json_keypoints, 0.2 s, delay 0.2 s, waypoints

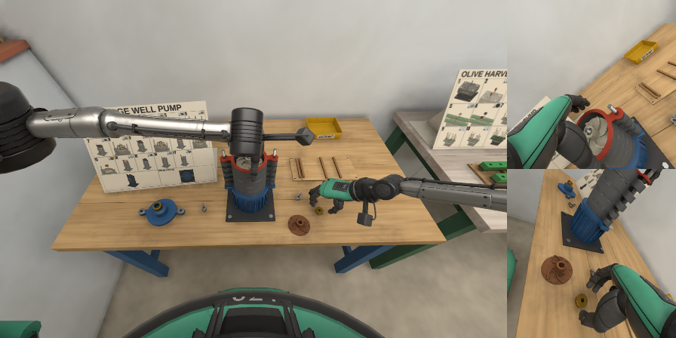R 399 -231 44, 1 0 -100, 57 82 0, 41, tips 15 19 125, 24 75 125, 6 75 125, -10 40 66, -21 40 59. L 444 1 240, 8 2 -100, -100 -1 -8, 96, tips 15 18 120, 21 -112 121, 4 -112 122, -12 -113 119, -28 -110 98. Base. Head 0 49. Camera 98 0 622, 62 0 -78, 0 -100 0
{"right": {"points": [397.9, -231.1, 164.3, 381.6, -256.4, 44.2, 416.5, -206.3, 44.4], "thumb": [15.1, 18.6, 124.6], "index": [23.8, 74.8, 125.4], "middle": [6.0, 74.5, 125.1], "ring": [-10.1, 40.1, 66.2], "little": [-21.1, 39.6, 59.2]}, "left": {"points": [434.5, -1.3, 359.7, 386.4, 0.1, 235.4, 502.0, 1.5, 244.8], "thumb": [14.7, 18.4, 119.7], "index": [21.5, -111.7, 121.1], "middle": [4.1, -112.0, 122.4], "ring": [-12.4, -113.1, 118.6], "little": [-28.4, -110.4, 98.1]}, "base": [0.0, 0.0, 0.000], "head": [0.001, 0.850]}

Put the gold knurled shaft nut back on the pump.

{"right": {"points": [395.6, -230.2, 137.4, 381.2, -252.9, 17.3, 412.1, -208.2, 17.5], "thumb": [15.1, 24.6, 124.6], "index": [23.7, 69.8, 125.4], "middle": [6.0, 69.5, 125.1], "ring": [-10.1, 40.1, 66.0], "little": [-20.8, 39.6, 59.2]}, "left": {"points": [432.6, 16.4, 417.2, 384.5, 17.7, 293.0, 500.1, 19.1, 302.3], "thumb": [14.8, 17.7, 119.6], "index": [21.5, -111.9, 120.6], "middle": [4.1, -112.1, 122.0], "little": [-28.1, -109.6, 98.7]}, "base": [-0.2, 0.1, -0.001]}
